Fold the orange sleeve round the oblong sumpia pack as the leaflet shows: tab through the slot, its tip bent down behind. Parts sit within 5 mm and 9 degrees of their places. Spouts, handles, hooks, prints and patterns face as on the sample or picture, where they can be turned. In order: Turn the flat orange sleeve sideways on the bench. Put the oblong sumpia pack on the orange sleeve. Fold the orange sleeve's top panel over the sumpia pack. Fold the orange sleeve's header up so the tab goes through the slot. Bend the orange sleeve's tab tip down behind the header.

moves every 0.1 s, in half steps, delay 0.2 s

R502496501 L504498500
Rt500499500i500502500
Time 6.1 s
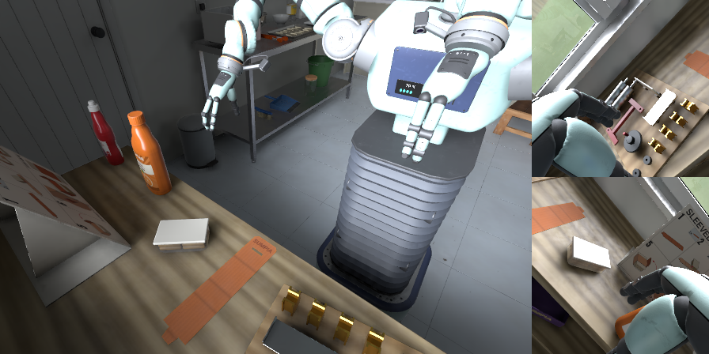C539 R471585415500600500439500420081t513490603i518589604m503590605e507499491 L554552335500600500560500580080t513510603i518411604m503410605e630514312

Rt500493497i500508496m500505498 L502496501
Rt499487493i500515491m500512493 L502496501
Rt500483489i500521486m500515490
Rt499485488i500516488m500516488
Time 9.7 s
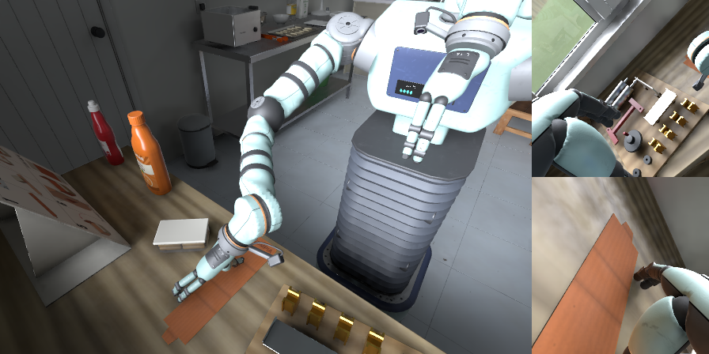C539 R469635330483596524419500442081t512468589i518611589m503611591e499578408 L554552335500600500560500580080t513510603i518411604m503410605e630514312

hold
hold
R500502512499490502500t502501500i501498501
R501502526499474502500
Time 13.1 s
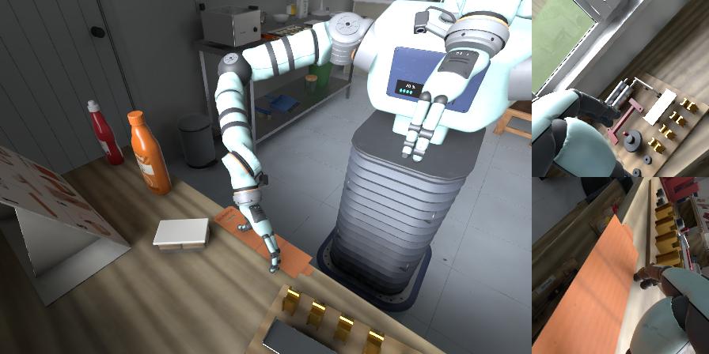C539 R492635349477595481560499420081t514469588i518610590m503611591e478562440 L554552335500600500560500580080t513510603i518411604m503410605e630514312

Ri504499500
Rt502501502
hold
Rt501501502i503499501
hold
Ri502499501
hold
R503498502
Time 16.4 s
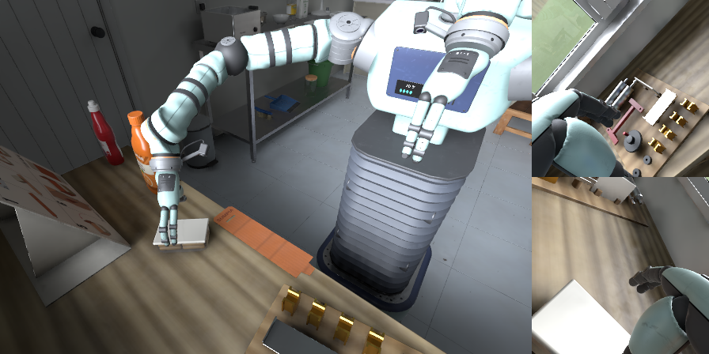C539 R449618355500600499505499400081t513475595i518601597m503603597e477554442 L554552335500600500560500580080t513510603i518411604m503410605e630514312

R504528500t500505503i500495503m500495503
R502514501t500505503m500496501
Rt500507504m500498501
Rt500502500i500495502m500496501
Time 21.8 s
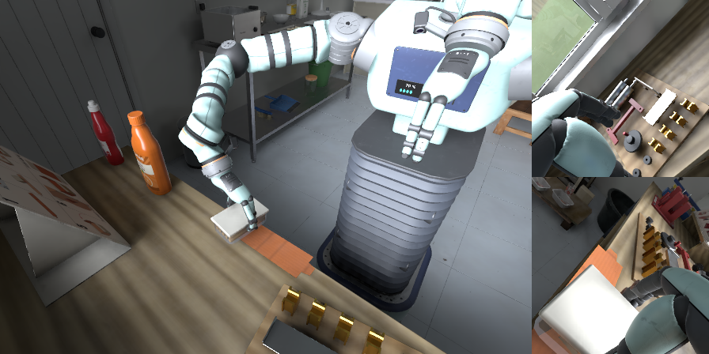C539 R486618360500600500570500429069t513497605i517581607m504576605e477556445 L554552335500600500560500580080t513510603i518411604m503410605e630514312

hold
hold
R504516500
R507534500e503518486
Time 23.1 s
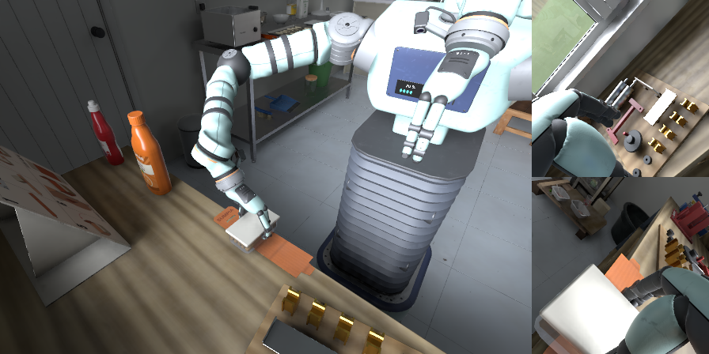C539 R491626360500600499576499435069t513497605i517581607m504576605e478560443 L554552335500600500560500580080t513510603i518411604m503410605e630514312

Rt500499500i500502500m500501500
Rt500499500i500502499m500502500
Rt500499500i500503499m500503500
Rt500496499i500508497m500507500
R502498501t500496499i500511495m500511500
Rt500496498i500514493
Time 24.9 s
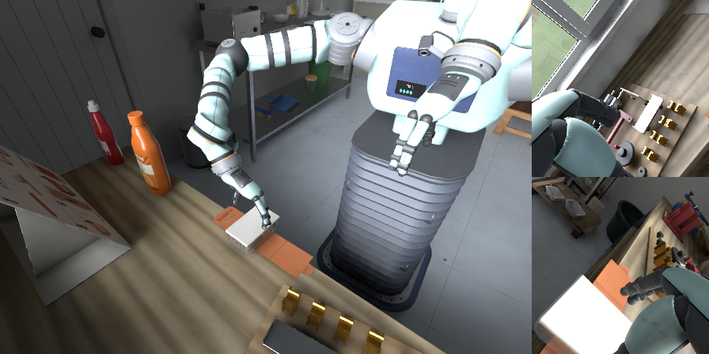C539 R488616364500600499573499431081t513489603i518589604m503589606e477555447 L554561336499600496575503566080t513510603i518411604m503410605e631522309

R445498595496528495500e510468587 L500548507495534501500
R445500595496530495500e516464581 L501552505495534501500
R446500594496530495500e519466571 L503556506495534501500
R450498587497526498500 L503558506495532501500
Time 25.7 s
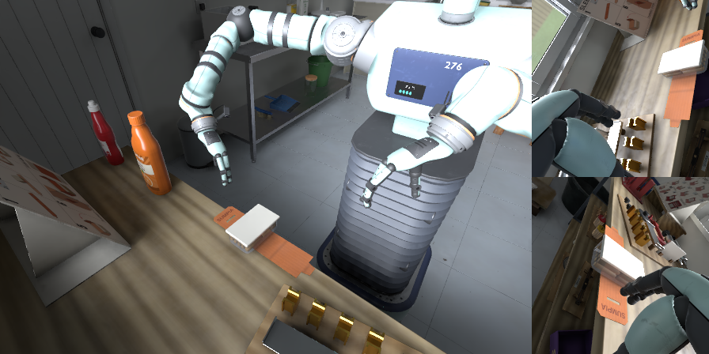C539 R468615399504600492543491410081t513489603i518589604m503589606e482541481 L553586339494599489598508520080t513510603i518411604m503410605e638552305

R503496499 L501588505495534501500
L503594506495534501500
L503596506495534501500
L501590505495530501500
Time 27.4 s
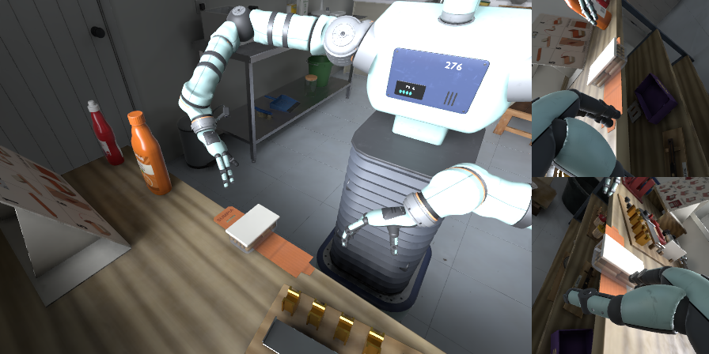C539 R468616399504600492543491410058t566543589i521611592m503614598e482541481 L552621341487598485597509475080t513510603i518411604m503410605e647576310

Rt489511493
Rt493504499
Rt496502500 Lt506497501i500497499m500499500
Lt531478501i501492497m500492499
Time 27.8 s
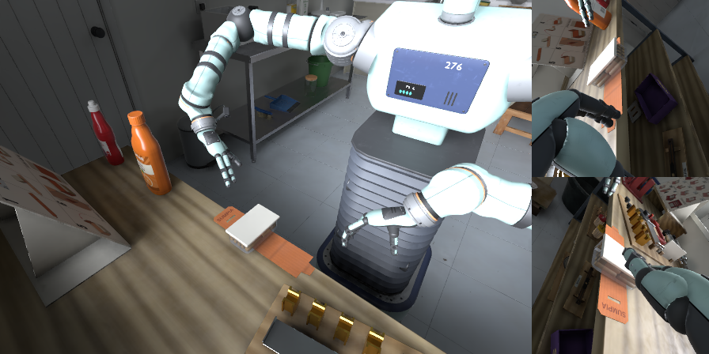C539 R468616399504600492543491410025t550586562i522618585m504629586e482541481 L552621341487598485597509475080t513510603i518411604m503410605e647576310

Lt549452489i503479488m500478494
Lt543430472i504473481m500472489
Lt511424460i504477481m500475486
Lt490444468i502486486m500481486
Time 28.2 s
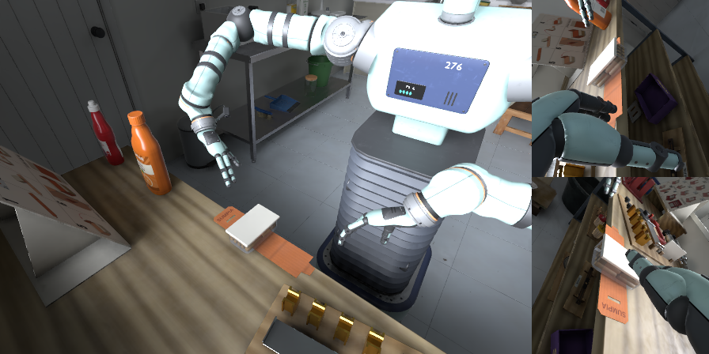C539 R468616399504600492543491410023t547587562i522618585m504629586e482541481 L552621341487598485597509475073t552482601i519398598m503396603e647576310

Lt483469481i501495494
Rt501500500 Lt487487492m500494494
Lt492495498i500498497
R511508485497500498500 L496518502495500504500
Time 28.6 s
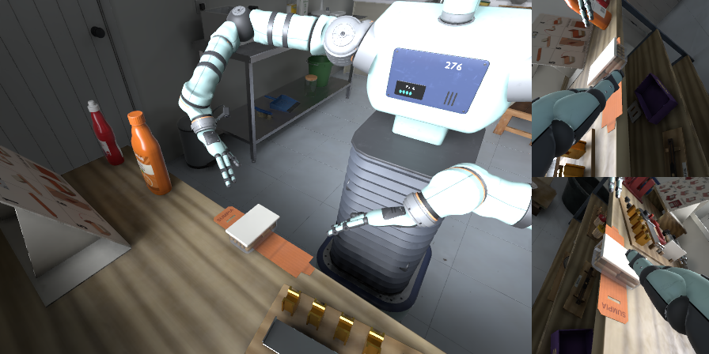C539 R468616399504600492543491410023t547587562i522618585m504629586e482541481 L552621341487598485597509475026t553416564i522382585m503372587e647576310

R523526460491500495500 L487552506491500511500
R532538444485500494500t499500500 L483574509488498514500
R532540440485502494500 L483578509487498515500
R527540449487502495500t499500500e497568473 L485578505486498513500
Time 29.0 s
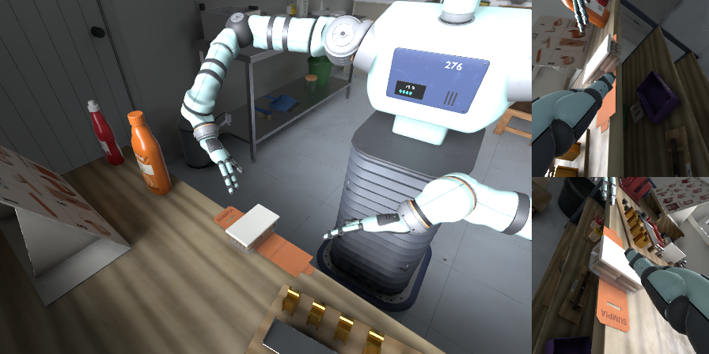C539 R471620393506599488543486411024t548587562i522618585m504629586e481545479 L550628341482597481596513475023t547413562i522382585m503371586e647582313

R526538459489500496500e503570479 L488576500487498506500
R517534475492500498500t498501500e506560485 L482556492491500504500
R508530491 L469522478496500502500
R504518498t500500501 L472500477
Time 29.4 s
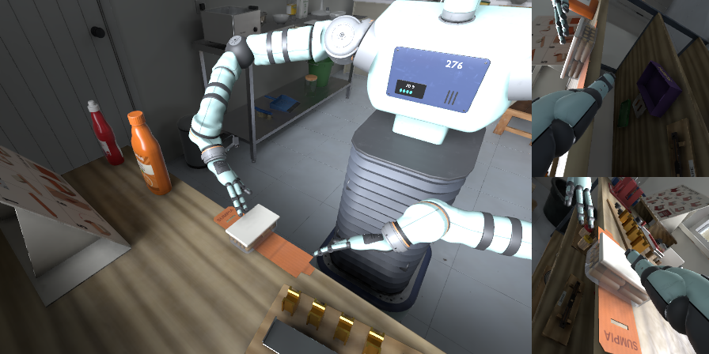C539 R476629382510597479542476412024t547587562i522618585m504629586e480559473 L546645341476593472595517475023t547413562i522382585m503371585e647595323

R502506501t502499500i500502497m500501499
Rt501500500i500501498m499499501
Ri500501498 L503498499
hold
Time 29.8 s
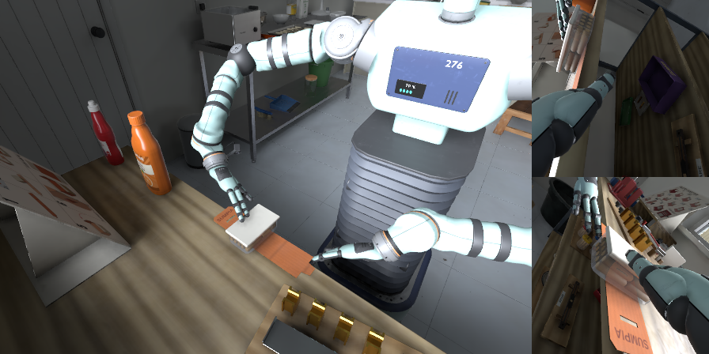C539 R477633381511597477541475412026t547587563i522620582m504631584e481564473 L541647338476593471595517475023t547413562i522382585m503371585e643596323

L502484501
Ri501501498 L502464501
Ri501501498m499498502 L500456500
Ri501501497m499497503 L498458499
Ri501500497 L493454500499500497500
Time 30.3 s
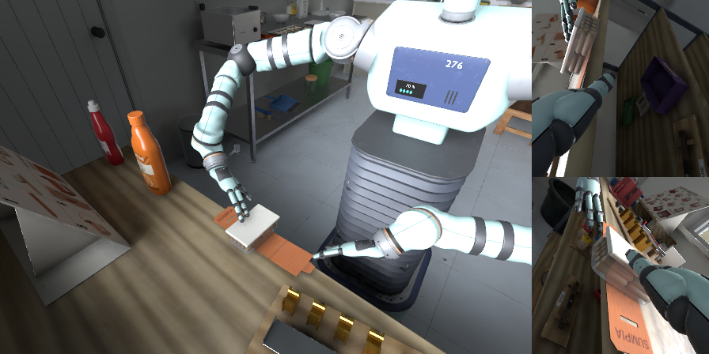C539 R477633381511597477541475413025t547587562i522620582m504630584e481564473 L541643338476593471595517475023t547413562i522382585m503371586e643594322

L486446504501500494500
Ri500499499 L475442504504502493500
Ri500500498 L464444502504502493500
Ri500500501 L457448503502500492500
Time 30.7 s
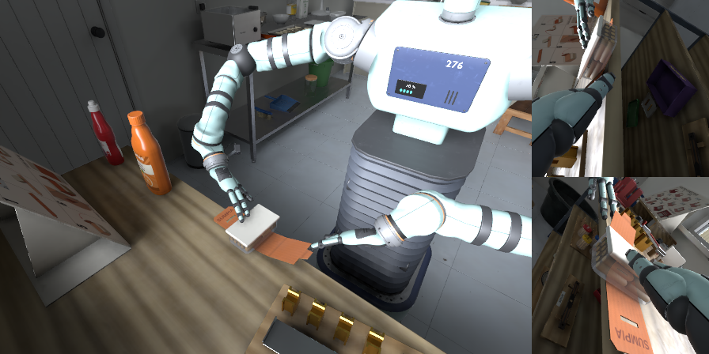C539 R477633381511597477541475412025t547587562i523621580m504630584e481564473 L539634338478593471596515475023t547413563i522382585m503371586e640589318

Ri500500502m500497504 L452452507502500492500m501500500
L451458513504500493500
Ri499499502m500496505 L452464519503500495500
Rm499495506 L455470527503500495500
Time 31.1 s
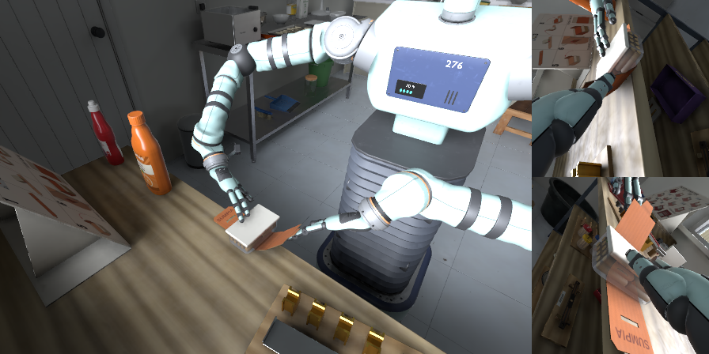C539 R477633381511597477541475412026t547587562i523621580m504630583e481564473 L530623339483595474596510475023t547413562i522382585m503372586e627581316

L458478533501500494500
Rm499495506 L461488535501500494500
Rm500495505 L462496534503500495500
Ri500499501m500496505 L467500530501500494500m500499500
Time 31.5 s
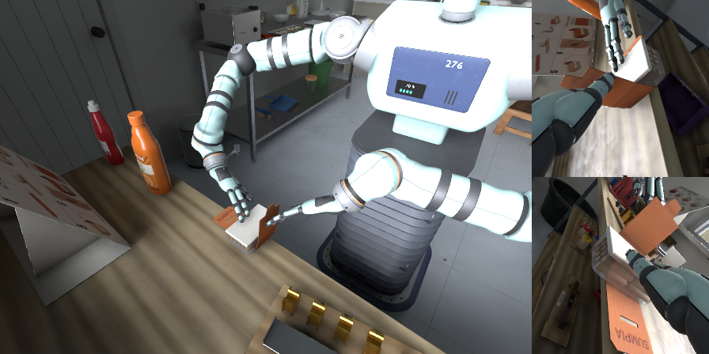C539 R477633381511597477541475413025t547587562i522621581m503630584e481564473 L520617345488596476597505475023t547413562i522382585m504372586e614577319

L474502525500502493500
Rm500495505 L480506519m500499499
Ri500499502 L487510515500500500500m500501501
R502488501m500495505 L493510508m499500500
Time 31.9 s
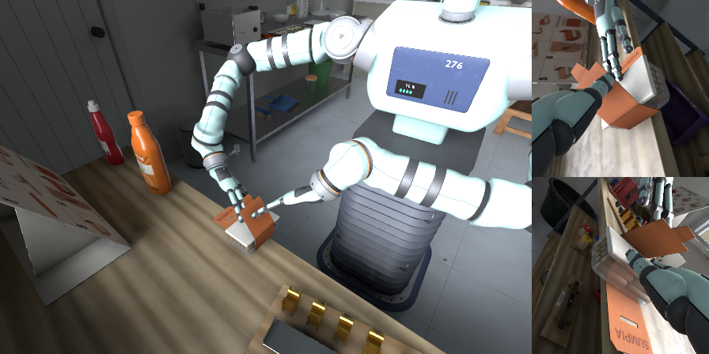C539 R477633381511597477541475413025t547587562i522620581m504630585e481564473 L512617351494597477597500474023t547413562i522382585m504371586e604575324

R501472503i500499501m500494505 L502512501i501497496m500500499
R483472522i500500499 L506516497i501497495m500500499
R454486552m500501499e509502528 L509520496
R459506571499502511500e519512548 L509522496i501498496
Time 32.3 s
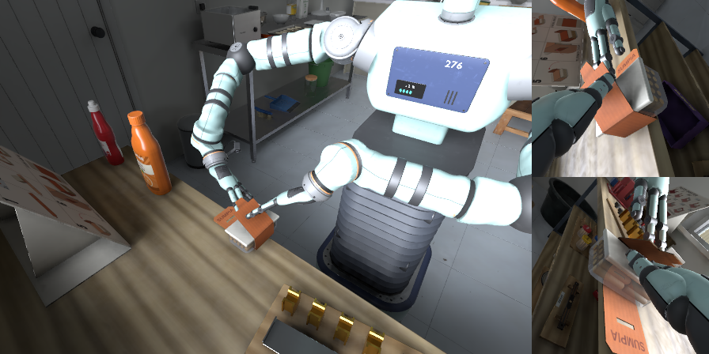C539 R477630381511597478541475412023t547587562i522620583m504626589e481562473 L510620353494597477597500474024t547413562i522381584m503371586e602577326

R486520577495506525500m500503498e525500565 L506522497i501498496
R506528575493508533500m500503497e528486569 L504516500i501498496
R513536570494506535500m500502498 L504506500i501498496
R512550551494506531500 Li501499496
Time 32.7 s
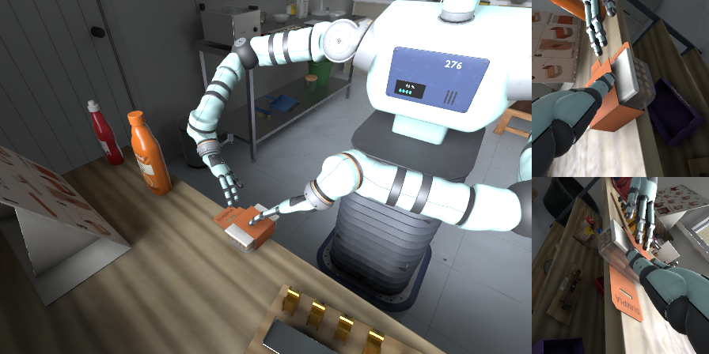C539 R469631395501597476542478412023t547587562i522620581m504627588e484561484 L511626352494597477597500474024t547413562i522380582m504371585e604579327

R506568526494504522500
R496558495495502513500 Li501501498
R487526467 Li501501500m500500501
R485502466501502503500 Li500501503
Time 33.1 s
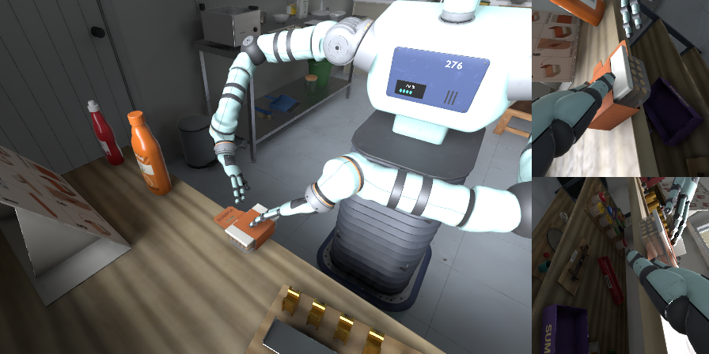C539 R470643406479593472542482411024t547587562i522620581m504629586e490565494 L511627352494597477597500475025t547413562i523379579m503371584e604580327

R496496484 Lm500501502
R501496498
Li499501502m500501501
hold
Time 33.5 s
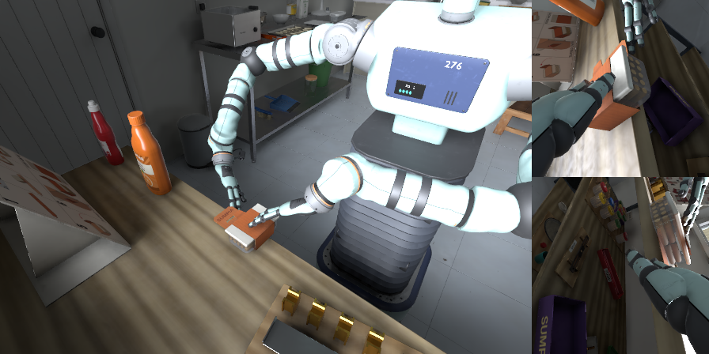C539 R467647400476593471542483411024t547587562i522620581m504629586e489570490 L511627352493597477597500474026t547413562i523379580m504370584e604580327

L505498496
L511498493m500501502
L511498493i499502502m500502502
hold
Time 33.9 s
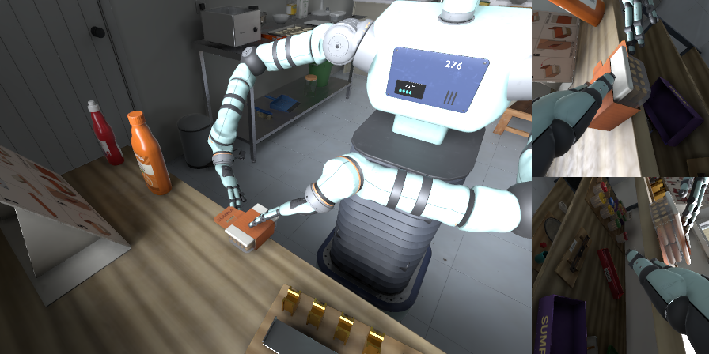C539 R467647400476593471542483411024t547587562i522620581m504629586e489570490 L511627352493597477597500474025t547413562i523379580m504370585e604580327

Lm500501501
Lm501501501
hold
R503484499500498500500
R501464498
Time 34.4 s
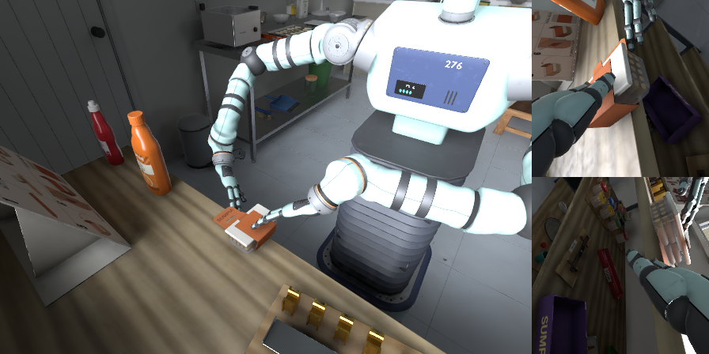C539 R467647400476593471542483411024t547587562i522620581m504629586e489570490 L512627351493597477597500474025t547413562i522380581m503371585e605580326

R501454498
R504456498e491466500
R501458487e489470491
R492454470e483474477 Li500501502
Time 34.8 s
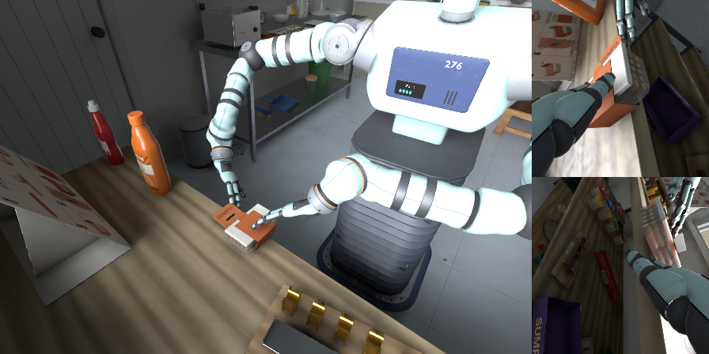C539 R467641400476593471542483411024t547587562i522620581m504629586e488565490 L512627351493597477597500474024t547413562i522380581m504371586e605580326

R490454457e481480468
R493458452e482488467
R500466456e484490468 Li500501501
R507472467m500501499e488488477
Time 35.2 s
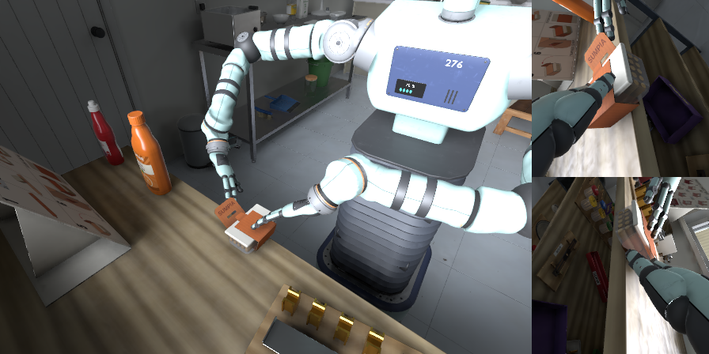C539 R465632394476593471542483411024t547587562i522620581m504628586e485558487 L512627351493597477597500474025t547413562i522379582m504371586e606580326

R514478480e491488483
R517486487e494490487 Li501500500
R517488487 L498498503i501500500
R515490490 L491500511
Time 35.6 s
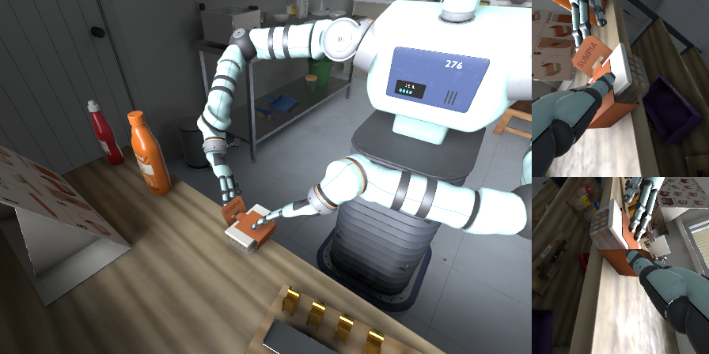C539 R466627387476593471542483411024t547587562i522620581m504629586e482555482 L512627351493597477597501474025t547413562i522379581m504371586e605580326

R517492491 L490500513i501500500
R516492488
R512494491i500499501 Li501500500m501502502
R509496496
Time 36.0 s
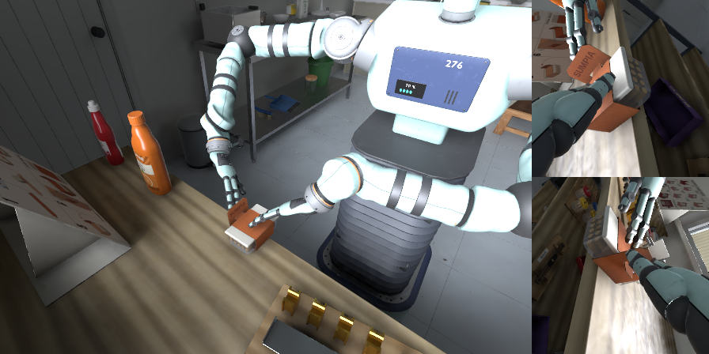C539 R469625384476593471542483411025t547587562i522620581m504629586e481553480 L511627352493597477597501475025t547413562i522379580m503371585e604580327

Ri501500501 L502498501
Lm501502502
Ri501502499 Li501501500m501502503
Ri501502497
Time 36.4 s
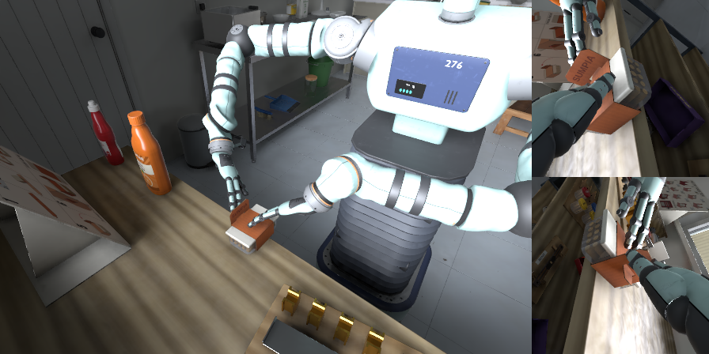C539 R470625383476593471542483411024t547587562i522619583m503629586e481552479 L511627353493597477597501475025t547413562i522378580m503371585e604580327

R496502502499502502500i502502498 Li501502501m502502502
R489508507499508502500i502503496 Li501502502m502501502
R490514510502514501500i501500499
R508516507501514498500i500500499e498502492
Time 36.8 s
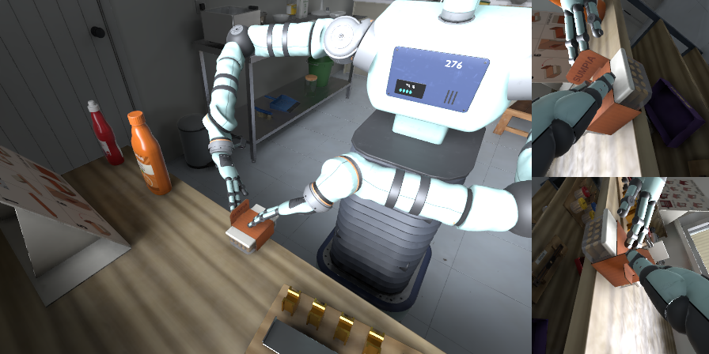C539 R470626384476592471542482411024t547587562i522619583m504629585e481553479 L510627353493597477597501475024t547413562i523379580m503372586e604580327

R516516504500514500500i499500500e511544518 Li500502502m502503503
R506516506499512502500i499500500e515556522 Li500502502m502504504
R500516504i500502498 Lm502503503
R504516498i500502497 Lm502501501
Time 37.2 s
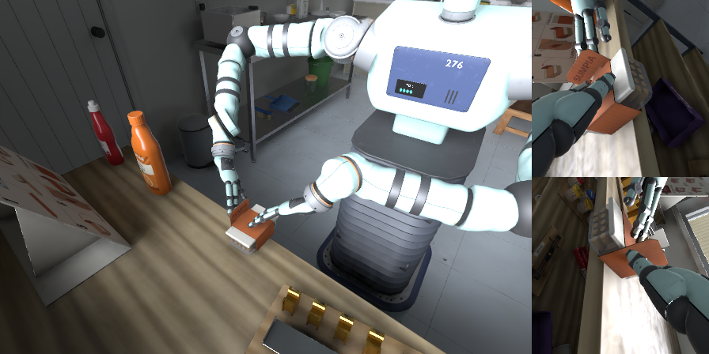C539 R470630385474593473532483407024t547587562i522618584m504629585e482555480 L510627352493597477597501475024t547413562i523380581m504371586e604580328

R508514493i501502497 Lm502500500
R514504492i501502497 Li500501502m502500500
R514496492 Lm502500500
Ri502502496 Lm502500500
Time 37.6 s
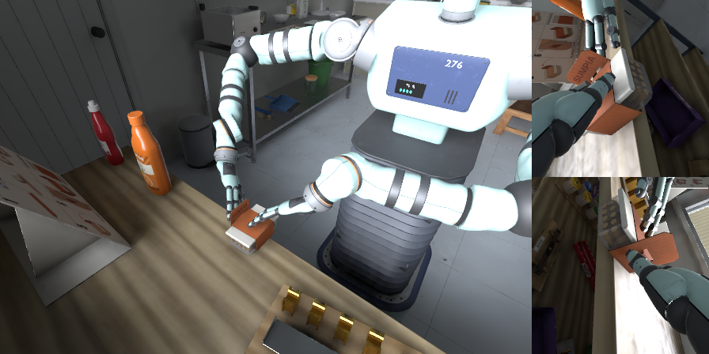C539 R470633385472592474530482406025t547587562i521620583m504629585e483561481 L510627353493597477597501475024t547413562i523380581m503372586e604580328

R505496499 Li500501501
Ri502503495 Li500501501m502500500
Ri502503495
R503496499i502503494 L501500498
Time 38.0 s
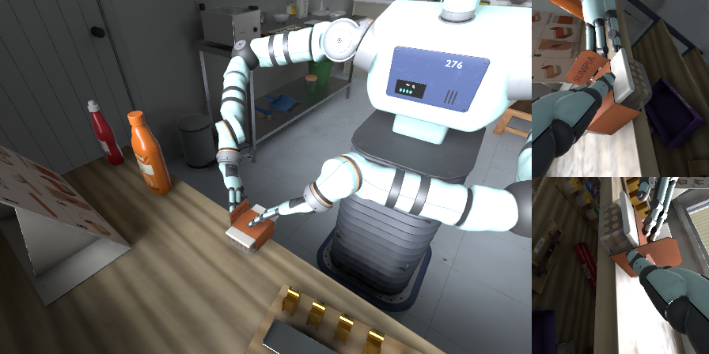C539 R472633384472592474530482406024t547587562i521619584m504629585e484563481 L510627353493597477597501475024t547413562i522380581m504371586e604580328

R500496496i503503494 L499500497m502500500
R500496493i503504493 L499498495
R498496492i503505492 L497498494i500501502
R498496492i502505491 L495500493m501500499
R498496492i502506490 L496500491
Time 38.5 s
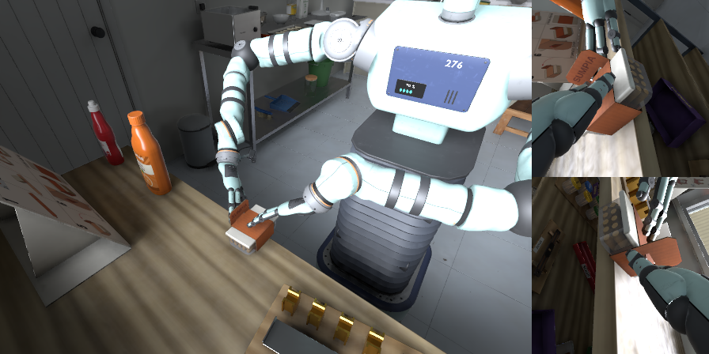C539 R471633383472592474530482406024t547587562i522619584m504629585e483563481 L510627352493597477597501474025t547413562i523380581m504371586e603580328

R498494492i502506489 L495498493i499502503m501501500
R500494493i503506488 L497498494i499503504m501501501
R503496495i503506488 Li500501501m501500500
Ri503506487 L501500498m499500501
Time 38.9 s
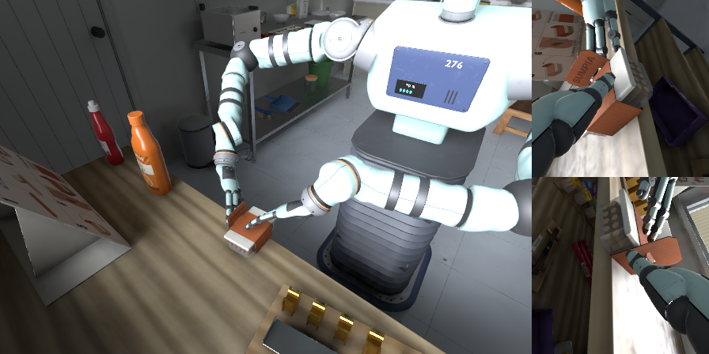C539 R470634382472593474529483406025t547587562i522621581m504629585e483564479 L509627350493597477597501474025t547413562i523380582m504371585e603579328

Ri503504490 Li501500499m499500500
Ri503503493 Li501501501m499501501
Ri502502497 Li501500499m499500501
Ri502502499 Li502500500m499501502
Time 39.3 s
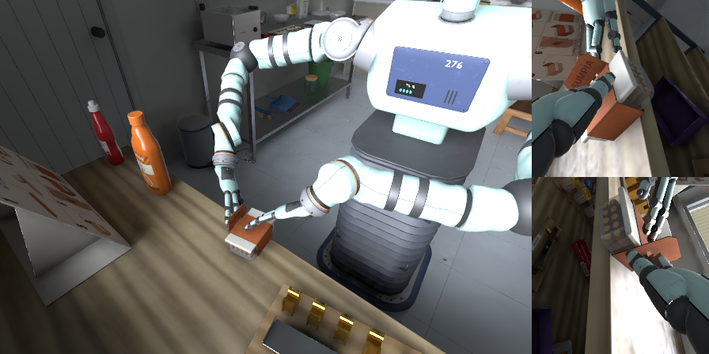C539 R469634381472593474529483406027t547587562i523625572m504629585e483564479 L508627350493597477597501474024t547413562i521380582m504371585e603579328

R499496506i502501500 L502490501m500500501
R482496520i502501501 L504472500m500499499
R468488532i501499504 L517456498i501500500m500500499
R471474543i498497507 L541450493
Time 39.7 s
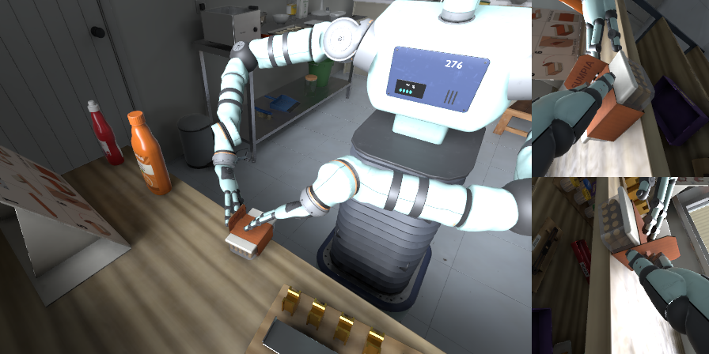C539 R469634381472593474530482406027t547587562i524625571m504629585e483563479 L508626350493597477597501474024t547413562i522380581m503371586e603579328

R482460547 L559450490i499500500m500501500
R494450552 L567450488
R498442552i499497504 L570450487
R498440552 L571452488e550468462
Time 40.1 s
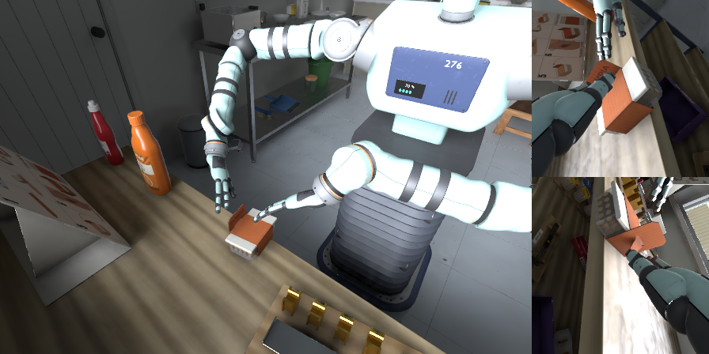C539 R463630389472592474530482406027t547587562i524624576m504629585e483555484 L514618349493597476597500474024t547413562i523380581m503371586e608575321

R500452541 L559462490
R500476521 L531480495
hold
hold
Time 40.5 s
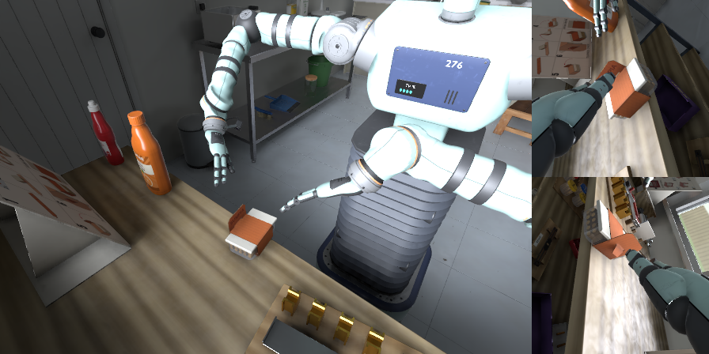C539 R462618401472592474530482406025t547587562i522621581m504629585e487544493 L530607346493597476597501474024t547413562i522380582m503372585e619570314

hold
hold
hold
R505494503 L504494500
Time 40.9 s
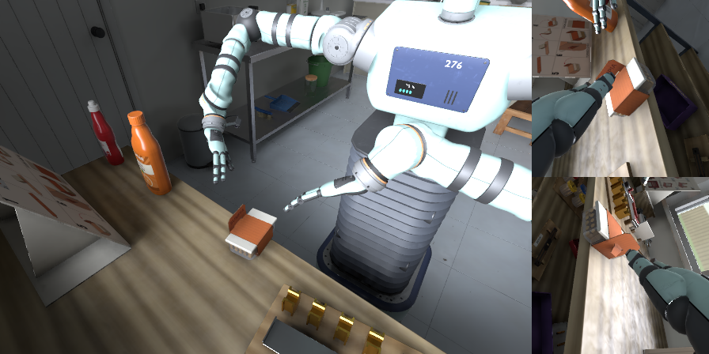C539 R461617401472592474530482406025t547587562i522621581m504629585e488544493 L530607345494597477597500474024t547413562i522380582m503372585e619569313

L504494500
hold
hold
hold
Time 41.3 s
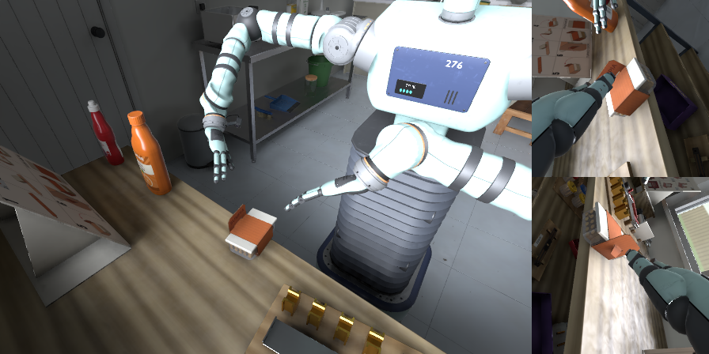C539 R462617401472592474530482406025t547587562i522621581m504629585e488543493 L531607345494597477597500474024t547413562i522380582m503372585e620569313

hold
hold
hold
hold
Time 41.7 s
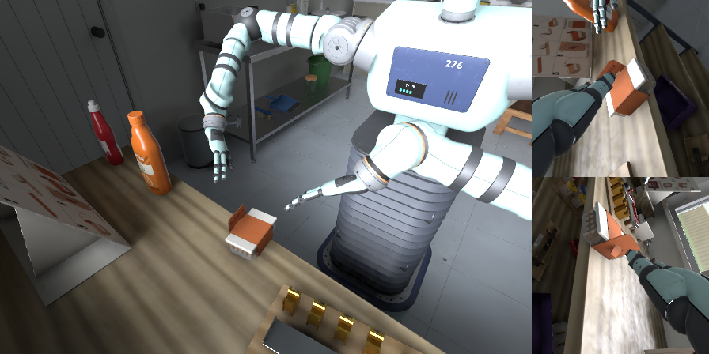C539 R462617401472592474530482406025t547587562i522621581m504629585e488543493 L531607345494597477597500474024t547413562i522380582m503372585e620569313

hold
hold
hold
hold
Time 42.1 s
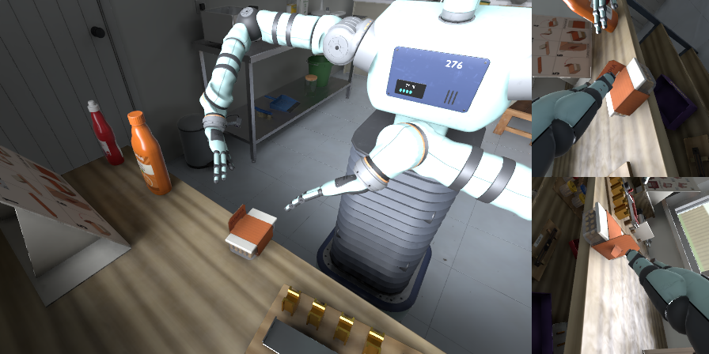C539 R462617401472592474530482406025t547587562i522621581m504629585e488543493 L531607345494597477597500474024t547413562i522380582m503372585e620569313

done
